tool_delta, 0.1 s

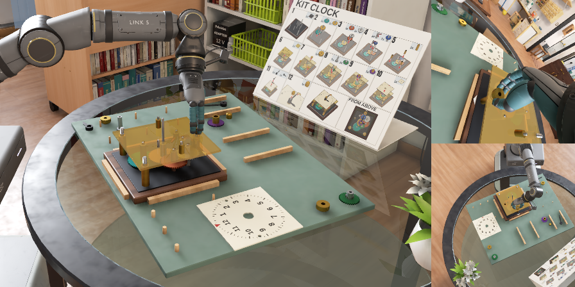R -26 547 1049, 0 100 0, 4 0 -100, 18, tips 12 23 104, 19 55 105, 5 53 105. Base. Camera 649, 1 49 87, 100 -3 0

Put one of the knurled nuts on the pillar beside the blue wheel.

R499500500500500506485t503517495i499492497m500492497 B500500500
